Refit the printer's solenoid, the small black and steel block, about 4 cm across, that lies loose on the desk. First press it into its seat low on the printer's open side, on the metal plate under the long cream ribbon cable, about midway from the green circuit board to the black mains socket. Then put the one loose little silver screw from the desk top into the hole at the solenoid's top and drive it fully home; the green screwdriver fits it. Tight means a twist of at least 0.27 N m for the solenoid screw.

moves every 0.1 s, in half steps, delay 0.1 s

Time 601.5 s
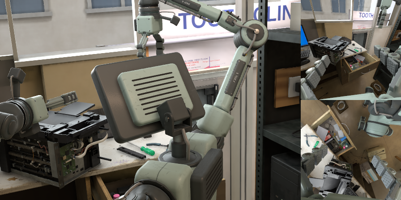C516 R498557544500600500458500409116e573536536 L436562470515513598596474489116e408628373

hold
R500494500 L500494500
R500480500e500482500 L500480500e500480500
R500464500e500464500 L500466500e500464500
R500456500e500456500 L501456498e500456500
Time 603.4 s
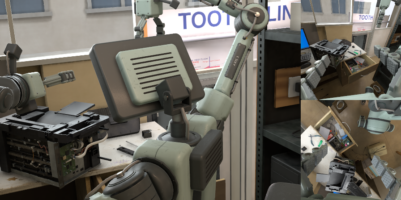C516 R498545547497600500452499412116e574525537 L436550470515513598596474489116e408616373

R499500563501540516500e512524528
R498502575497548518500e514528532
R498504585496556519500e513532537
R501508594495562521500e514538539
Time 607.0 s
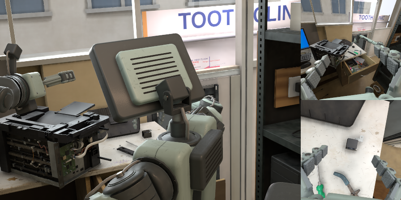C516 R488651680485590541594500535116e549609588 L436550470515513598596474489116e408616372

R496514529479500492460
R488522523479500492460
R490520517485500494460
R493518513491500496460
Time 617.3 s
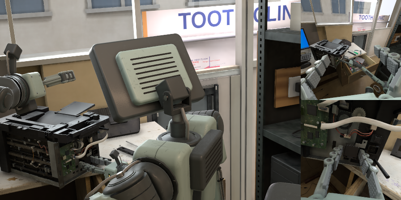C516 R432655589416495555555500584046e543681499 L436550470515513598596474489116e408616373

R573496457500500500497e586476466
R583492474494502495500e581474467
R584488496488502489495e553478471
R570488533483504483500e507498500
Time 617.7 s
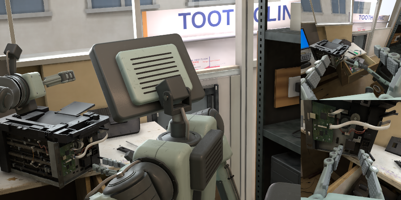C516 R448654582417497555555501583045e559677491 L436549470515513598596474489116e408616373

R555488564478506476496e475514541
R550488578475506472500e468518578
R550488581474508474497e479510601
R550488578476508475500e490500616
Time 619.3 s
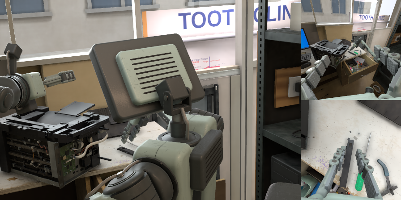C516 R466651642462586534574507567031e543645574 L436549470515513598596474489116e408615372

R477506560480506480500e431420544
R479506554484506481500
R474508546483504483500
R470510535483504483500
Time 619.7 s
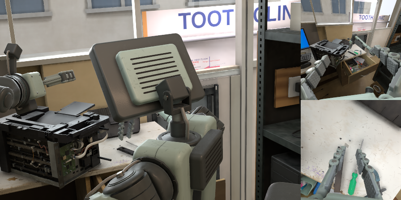C516 R462652656480596519579504561031e527626585 L436549470515513598596474489116e408615372

R472510519489502485500
R476510502491502486500
R477512498489502487500
R477510498493500490500
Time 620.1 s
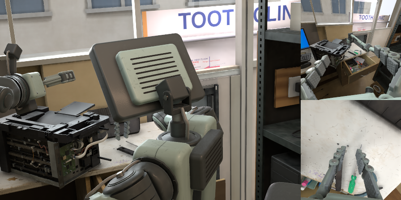C516 R458654660493600506581502558031e507611586 L436549470515513598596474489116e408615372

R487502498497500493500
hold
hold
hold
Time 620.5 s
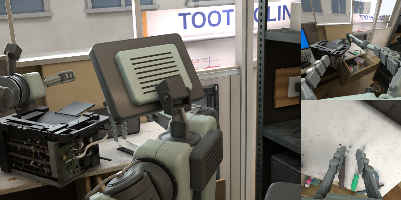C516 R456655660498600502582501557031e497601584 L436549470515513598596474489116e408616372

hold
hold
R497502500
hold
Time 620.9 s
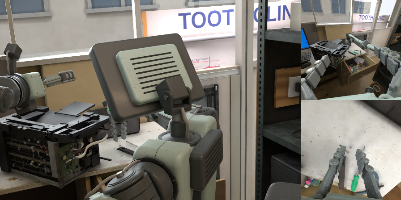C516 R456655660498600502582500557031e497601584 L436549470515513598596474489116e408616372

R497500500
hold
hold
R500502500500500500485
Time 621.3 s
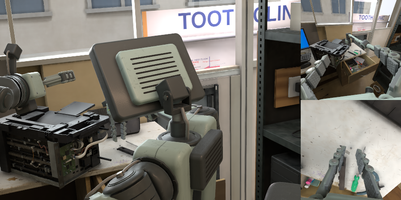C516 R455655660498600502582500558031e496600583 L436550470515513598596474489116e408616372

R500512500
R500522500
R500526500
R500522500
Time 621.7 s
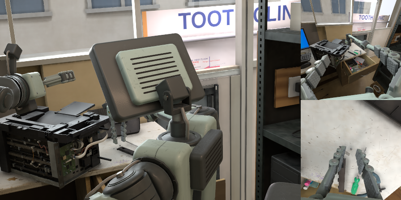C516 R455659660498600502582500558030e496601583 L436550470515513598596474489116e408616372

R500518500
R500516500
R500514500
R500512500
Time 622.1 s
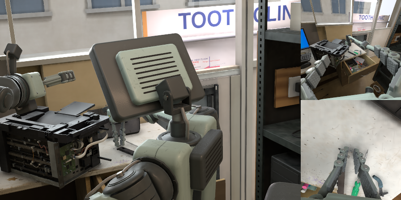C516 R455663660498600502582500558016e496603583 L436549470515513598596474489116e408616372

R500506500
R500506500
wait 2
R500502500
R500498500500500500492
R500498500500500500492
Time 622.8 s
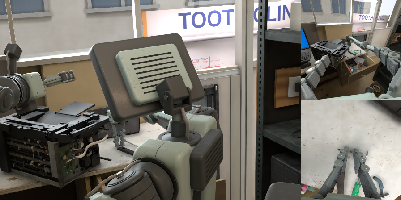C516 R455663660498600503582500558016e496603583 L436550470515513598596474489116e408616372

R500498500500500500484
hold
hold
hold
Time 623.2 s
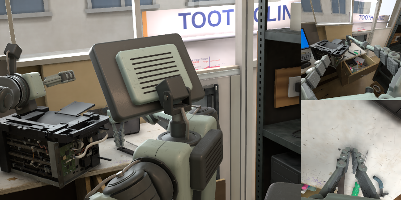C516 R455663660498600503582500558007e497604583 L436549470515513598596474489116e408616372

hold
hold
R502496501
R509474501
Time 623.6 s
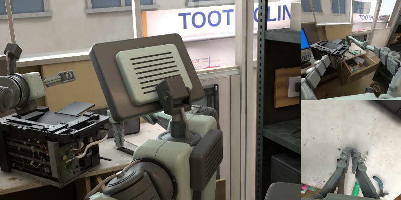C516 R455663660498600503582500558006e497604583 L436549470515513598596474489116e408616372

R516454502502500501500
R517462493504500505500e566544515
R516480482509498509500
R514490473507496510500
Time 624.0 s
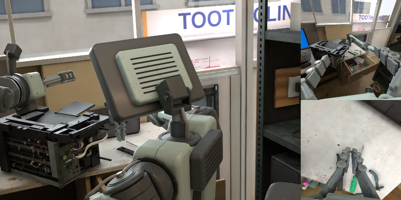C516 R458656660496600505582500557006e505609586 L436550470515513598596474489116e408616372

R514488473506496512500
R515490469509496514500
R519494460516496519500
R522494452519494521500e617542485
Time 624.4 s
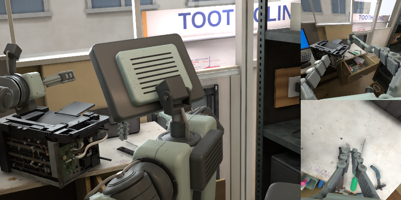C516 R460653655489599512580502560006e524621587 L436549470515513598596474489116e408616372

R522490449518494520500e604534479
R519492450516494519500e583540471
R519492447518492523500e567564455
R523492445521492525500e563578440
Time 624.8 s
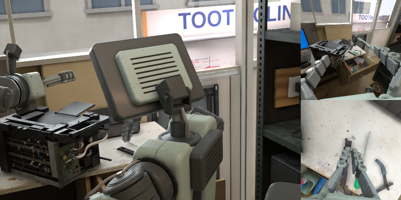C516 R466651642471592528577505564006e548630582 L436549470515513598596474488116e408616372

R528492444524494525500e560578430
R526492443524494525500e553578423
R526492443524494525500
R526490443524494525500
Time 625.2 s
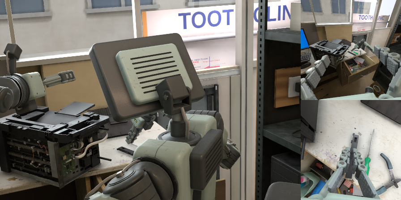C516 R471649630452577541572507570006e561648566 L436550470515513598596474488116e408616372

R519492442523494526500
R507494439523494526500
R493496438524494525500
R476498438524492525500
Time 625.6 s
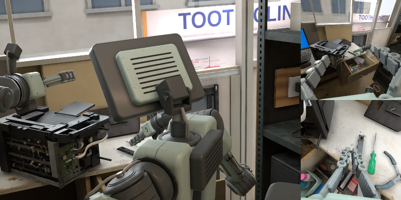C516 R475647616436558551567508574006e569662544 L436549470515513598596474489116e408616372

R464500437526492526500
R458502435526492526500
R456502434525492528500
R456502434523492526500
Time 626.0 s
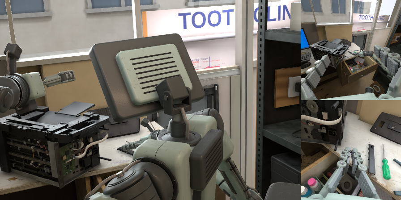C516 R469646604426537556562505578006e569672521 L436550470515513598596474489116e408616372

R454500434526492526500
R452500436524492525500e488506420
R446500461518494520500e469512453
R441500497511496513500e451518497
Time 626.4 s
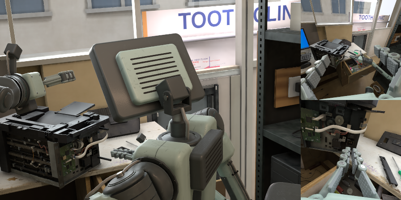C516 R458646587417507556556501583006e566675500 L436549470515513598596474489116e408615372

R440500521e433524518
R446500530502500501500e428522525
R464500523500500500500e452514519
R486500509
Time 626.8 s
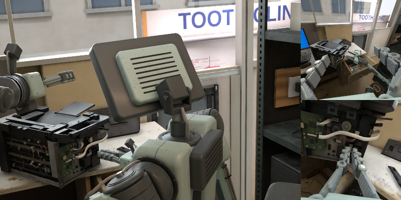C516 R445646590416498555555500584006e553679501 L436550470515513598596474489116e408616372

R499500502
hold
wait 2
R502500501
R504500501
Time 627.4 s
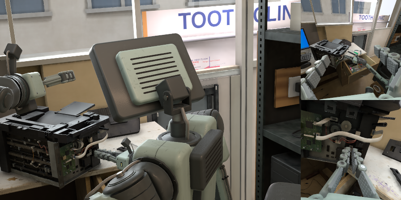C516 R443646591416499555555500584006e550680502 L436549470515513598596474489116e408616372

hold
hold
R486500509
R473500517
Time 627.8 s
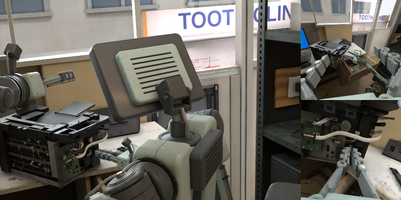C516 R443646591416499555555500584006e551680502 L436549470515513598596474489116e408616372

R475500514
R483500510
R490500507
R491502506
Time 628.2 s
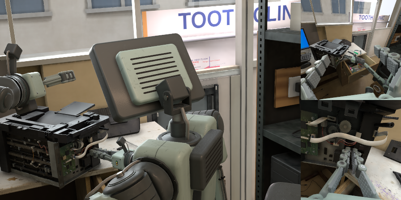C516 R438646594416499555555500584006e545681505 L436549470515513598596474489116e408616372

R492500504
R494498505
R494500505
R495502504
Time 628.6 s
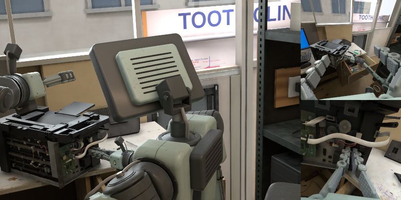C516 R436646595416499555555500584006e543681507 L436550470515513598596474489116e408616372

R496500502
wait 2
R499500502
R501500498
hold
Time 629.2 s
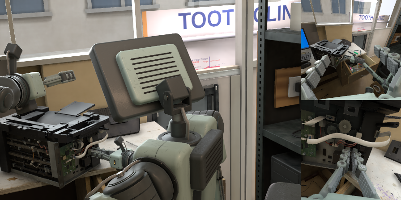C516 R436646595416499555555500584006e543681507 L436549470515513598596474489116e408616372

hold
hold
R503500500
hold
hold
